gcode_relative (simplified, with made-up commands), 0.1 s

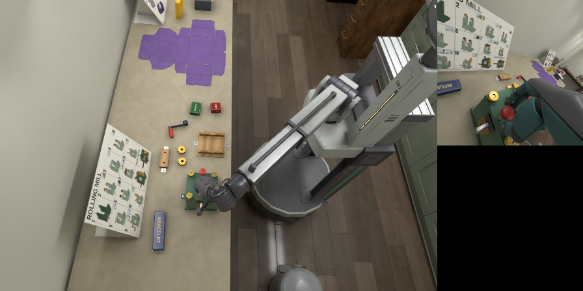R 670 430 204, 1 2 -100, 50 -86 -1, 27, tips 14 26 122, 24 68 123, 6 68 122, -8 29 70, -17 30 61. Base. Camera 688 820 1370, -7 -47 -88, -100 3 6

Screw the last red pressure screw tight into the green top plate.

G91 G1 X0.0 Y0.0 Z0.0 A0.1 B-0.1 C11.7 S28.2
M100 (thumb) 0.0 -1.7 -0.3
M100 (middle) 0.0 1.0 0.0
